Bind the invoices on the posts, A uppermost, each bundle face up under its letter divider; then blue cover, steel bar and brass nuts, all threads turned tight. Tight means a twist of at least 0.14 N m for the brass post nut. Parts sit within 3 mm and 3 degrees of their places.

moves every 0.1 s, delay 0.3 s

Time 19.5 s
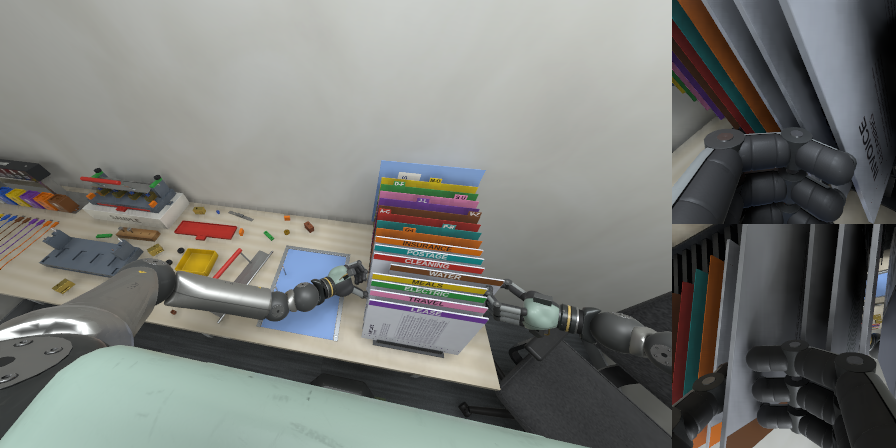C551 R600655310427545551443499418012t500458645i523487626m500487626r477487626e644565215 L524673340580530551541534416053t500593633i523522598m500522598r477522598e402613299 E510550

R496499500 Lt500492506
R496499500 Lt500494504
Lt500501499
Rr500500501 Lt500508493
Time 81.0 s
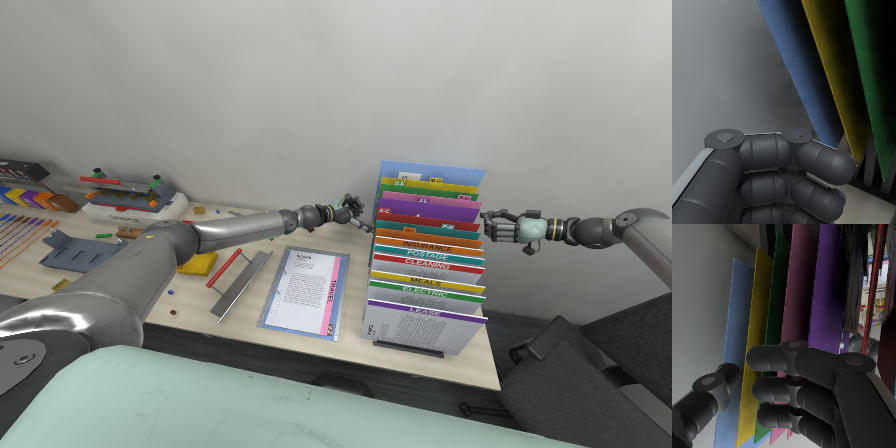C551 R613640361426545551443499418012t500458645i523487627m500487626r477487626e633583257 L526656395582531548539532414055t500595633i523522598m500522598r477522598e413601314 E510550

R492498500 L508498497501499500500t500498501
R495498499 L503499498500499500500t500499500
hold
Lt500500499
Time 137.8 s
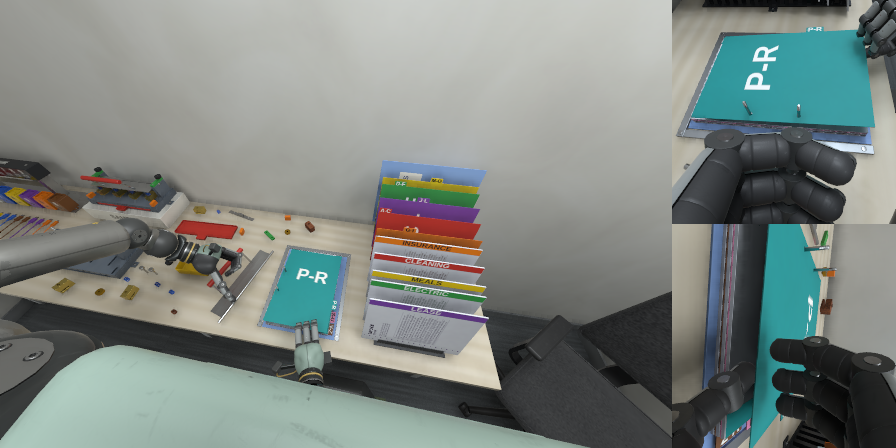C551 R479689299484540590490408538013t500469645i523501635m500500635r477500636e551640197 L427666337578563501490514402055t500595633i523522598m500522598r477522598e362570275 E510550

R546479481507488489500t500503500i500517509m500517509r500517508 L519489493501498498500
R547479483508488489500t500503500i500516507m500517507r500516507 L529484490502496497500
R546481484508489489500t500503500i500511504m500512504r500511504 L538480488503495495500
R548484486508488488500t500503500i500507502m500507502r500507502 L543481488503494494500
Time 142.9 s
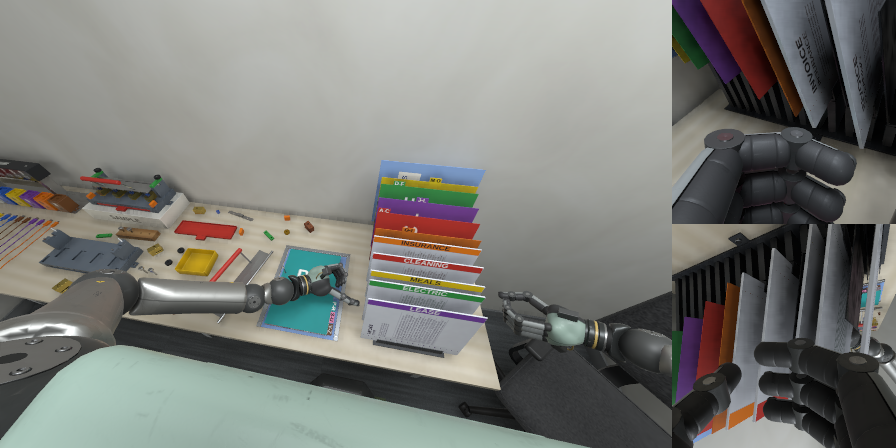C551 R610657302427545551443499418014t500458645i523490630m500490631r477490630e644562213 L509677339586532539531528409055t500595633i523522598m500522598r477522598e389609291 E510550

R496499500 L500499498501498500500
R492499500 L502498497502496500500
R487499501 L507497495502495500500
R484499501 L511497494503495501500
R483498502 L514497494503495501500
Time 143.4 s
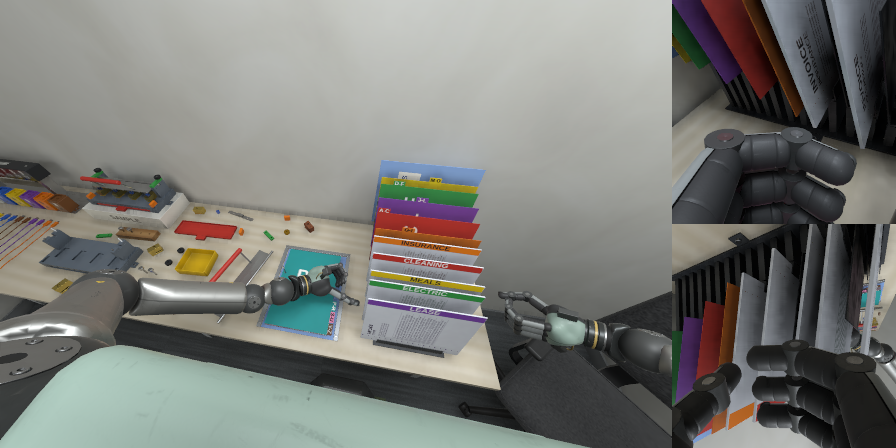C551 R610657302427545551443499418011t500458645i523487627m500487627r477487627e644562213 L509677338586531540532529410055t500595633i523522598m500522598r477522598e389609290 E510550

R484499502 L518497494502496500500
R485499502 L520498494501497500500e516511502
R486499501 L519498494501497500500t500499501e516510503
R490499501 L514498495
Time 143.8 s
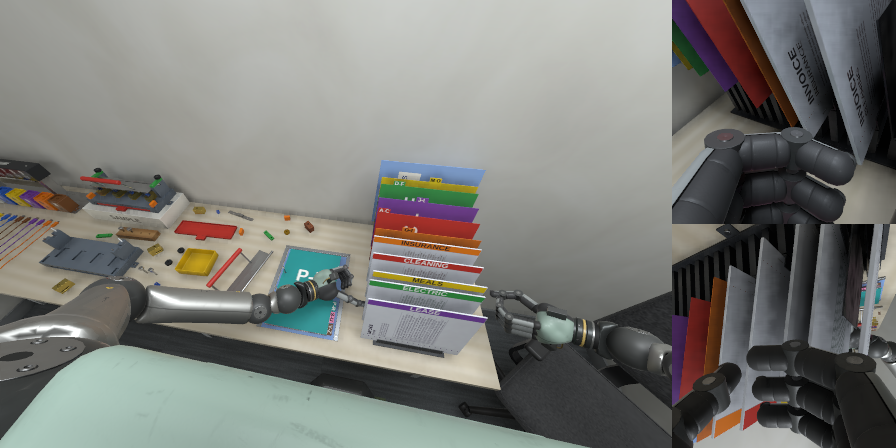C551 R604656303427545551443499418011t500458645i523487627m500487627r477487627e644562213 L514676337582531548538533413055t500595633i523522598m500522598r477522598e392614289 E510550

R493499500 L508499496t500498501
R495498499 L503499498t500498500
Lt500499499
R499499499
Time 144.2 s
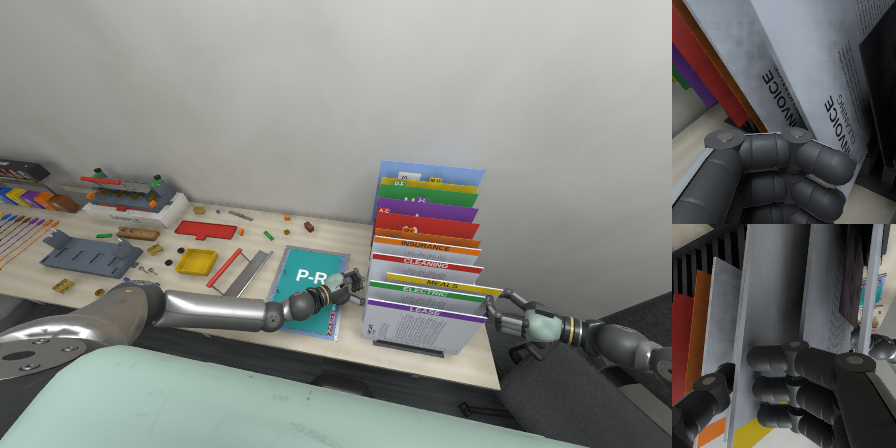C551 R599657304427545551443499418011t500458645i523487627m500487627r477487627e644563213 L522675335581530551541534415054t500594633i523522598m500522598r477522598e398618289 E510550

Lt500502499
Lt500501500
Rr500500499 Lt500499502
Lt500496504
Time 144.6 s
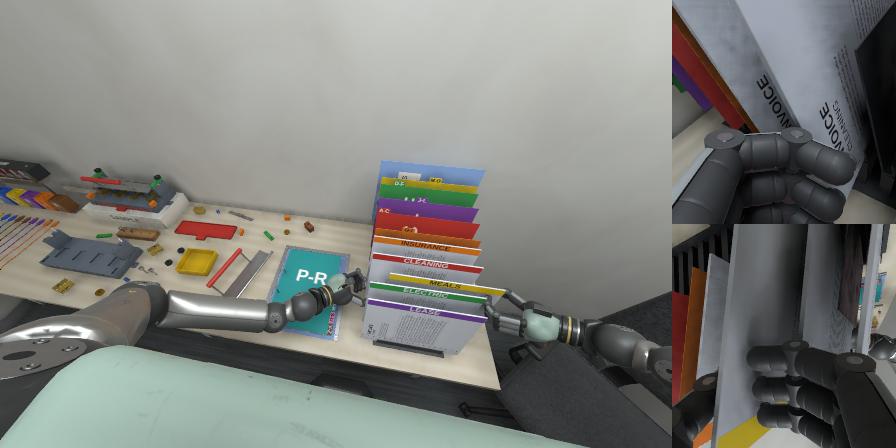C551 R598656304427545551443499418011t500458645i523487627m500487627r477487627e644563213 L523675334581530551541534415052t500592634i523522598m500522598r477522598e399619289 E510550

Lt500494506
Lt500494505
Rr500500501 Lt500496503
Rt500509500 Lt500503497
Rt500519501 L499499500501499500500t500510491
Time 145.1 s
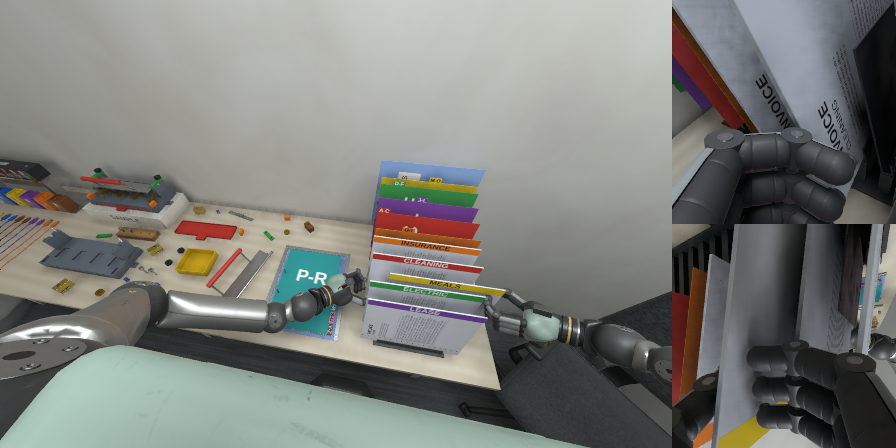C551 R598657304427545551443499418011t500458645i523487627m500487627r477487626e644563213 L523675334581530551541534415051t500591636i523522598m500522598r477522598e398619289 E510550

Rt500526497 Lt500515487
Rt500526495 L499500499500500500500t500506495
Rt500529489m500499499r500499499 Lt500500499
Rt500530486i500498498m500497497r500497497 Lt500493505
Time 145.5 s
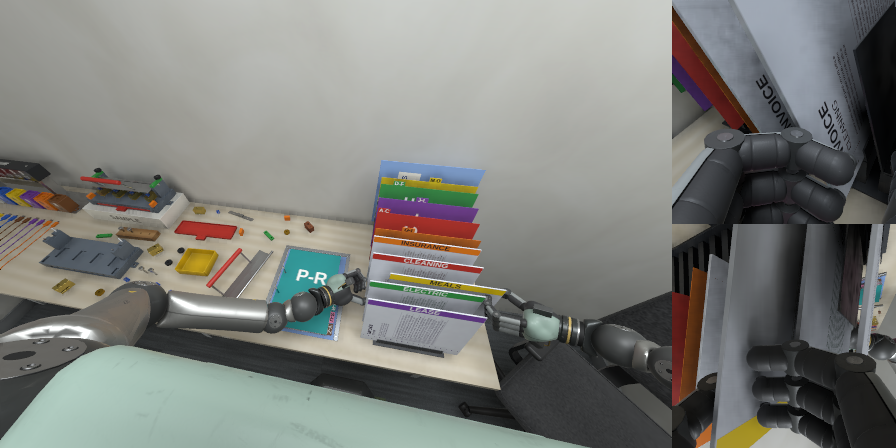C551 R598657304427545551443499418005t500464645i523487627m500487627r477487627e644563213 L523675334580530552542534416051t500591636i523522598m500522598r477522598e399619289 E510550

Rt500531484i500495497m500495496r500495496 L499499498t500489507
Rt500530483i500493496m500492495r500492495 Lt500487509
Rt500530483i500491496m500490495r500491496 Lt500487508
Ri500491497m500491496r500491497
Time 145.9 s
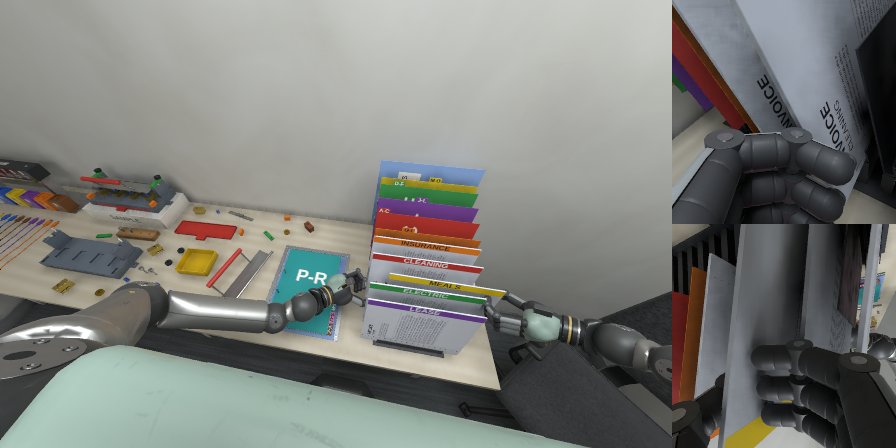C551 R598656304426545550443499418000t500476644i523490627m500490627r477490627e644563213 L523675334580530552542534416055t500595632i523522598m500522598r477522598e399619289 E510550

Lt500493504
Lt500498502
Lt500502499
Lt500505496
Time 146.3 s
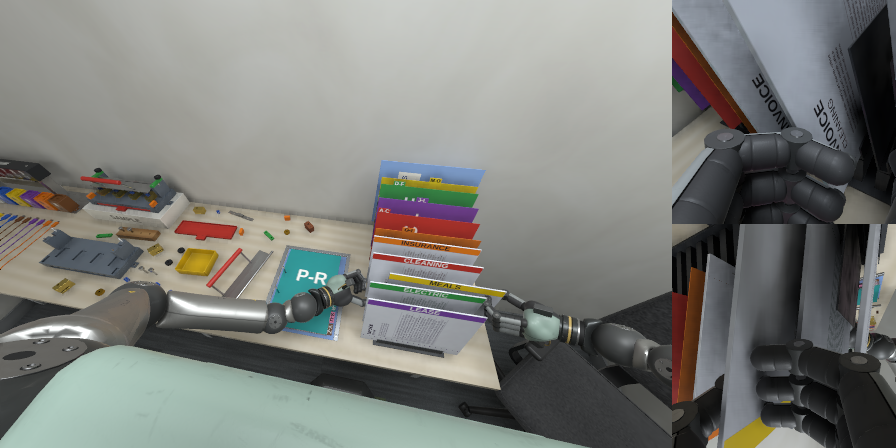C551 R598656304426545550443499418000t500476644i523489627m500489627r477489627e644564213 L523675334581530551541534415048t500587638i523522598m500522598r477522598e398619289 E510550

Lt500508493
Lt500510491
Lt500511491
hold
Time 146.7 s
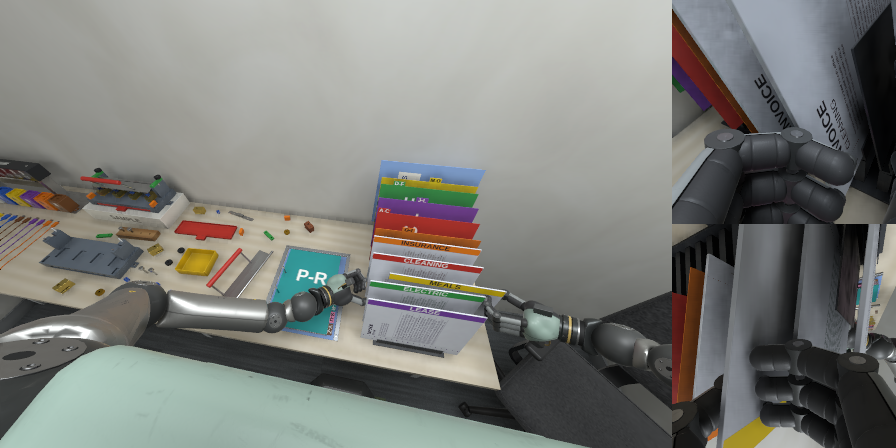C551 R598656304426545550444499417000t500475644i523489627m500489627r477489627e644564213 L523675334581530551541534415050t500590636i523522598m500522598r477522598e399619289 E510550

L499500498t500503498
Lt500496504
Lt500490509
Lt500485512
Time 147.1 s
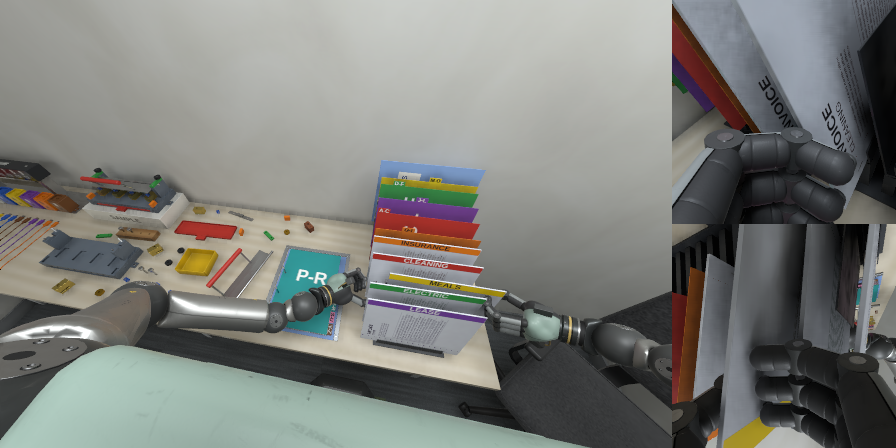C551 R598656304426545550444499417000t500475644i523489627m500489627r477489627e644564213 L523675335580530552542534416059t500599629i523522598m500522598r477522598e399619289 E510550

Lt500483512
Lt500487508
R499498501500501499500 L497499501t500499500
R499493502500500497500 L491499504t500510492
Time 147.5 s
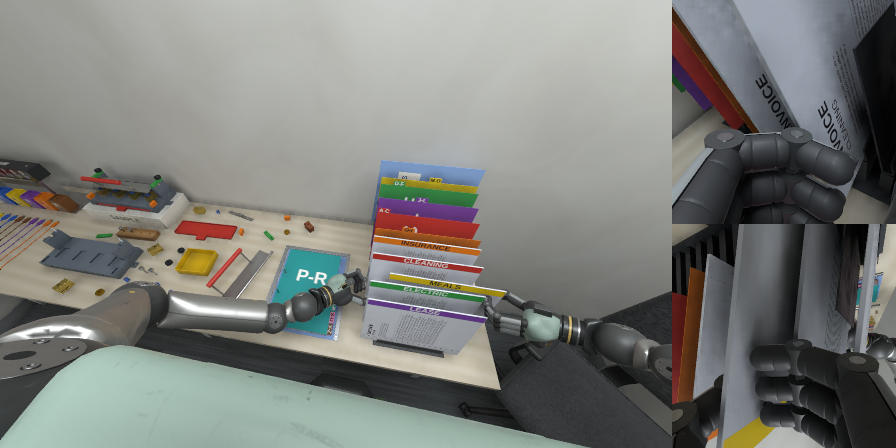C551 R598656304426545550444499417000t500475644i523489627m500489627r477489627e644564213 L523675334580530551541534416051t500590637i523522598m500522598r477522598e399619289 E510550

R500485503499499494500e500487496 L481499506t500514488e497498499
R500476504498498490500e500483493 L469499505t500511490
R501466506497496486500 L460496504500501501500t500503497
R501458505495495482500 L455493502499502502500t500498502
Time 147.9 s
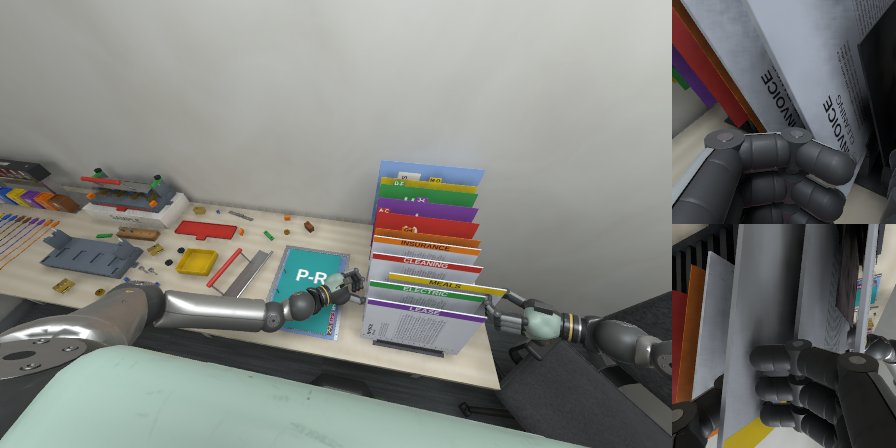C551 R598655304426547549445499417000t500475644i523489627m500489627r477489627e643563213 L521675335580530551541534415051t500591636i523522598m500522598r477522598e397618289 E510550

R501456505495494481500 L453489500498504502500
R500463505496495484500 L452485497496506503500
R494467507496496488500 L451482495495507505500
R486467509497497491500 L450481495496508506500
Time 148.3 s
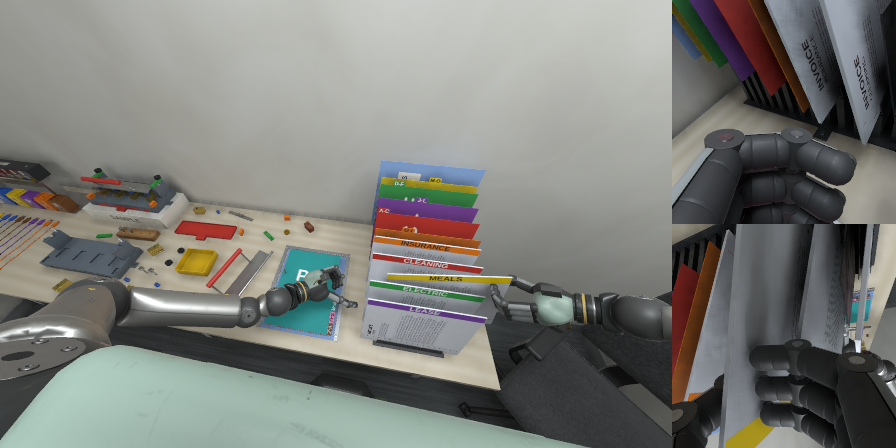C551 R599642306434563541451505413000t500475644i523488627m500489627r477489628e643556211 L503674336581533549539534414057t500596631i523522598m500522598r477522598e386610287 E510550

R475468511498498495500 L451481494496509505500
R465468514498500498500 L451480494495509505500
R458469516498501500500 L450480494495508505500
R456470516499501502500 L451480494495508505500
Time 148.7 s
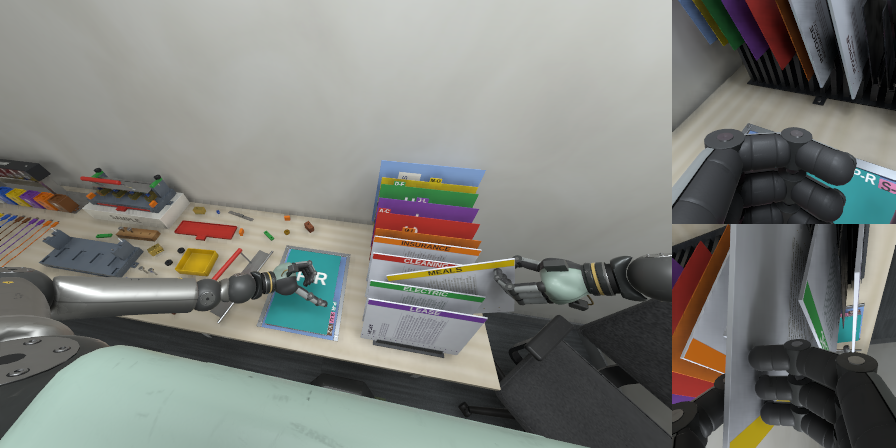C551 R595629310443575533457507410000t500475644i523488627m500489628r477489629e644554211 L482666334583541538527531409055t500595633i523522598m500522598r477522598e370591282 E510550

R457470516499501502500 L452483495495508505500
R457470516 L452488498496509505500
R456470516499501501500 L452497502496509505500
R456470516499501502500e489513551 L453508507495508505500
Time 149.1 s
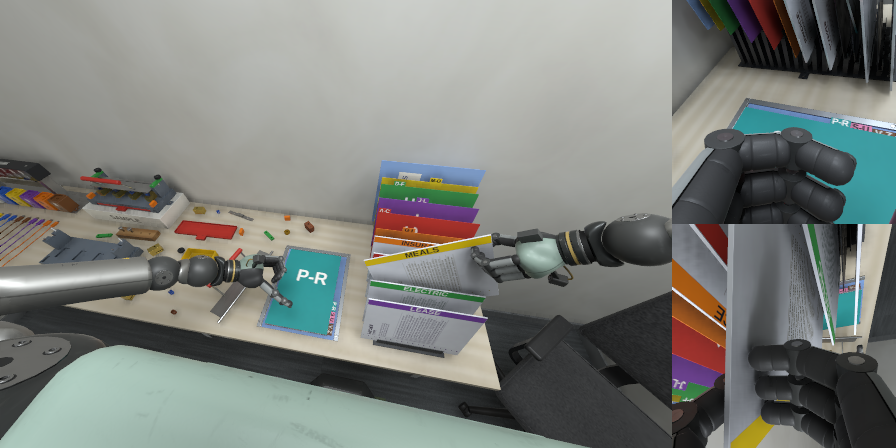C551 R578616317443576531457504410000t500475644i523488627m500489628r477489629e645563222 L461658331583550525513525404055t500595633i523522598m500522598r477522598e361573273 E510550

R457471516499501502500e488499549 L455516510495508505500
R457471516499501502500e487487547 L458519512496507505500
R458471515499501502500e486477544 L465517510497506505500
R459471514499501502500e485471540 L476512506498505504500
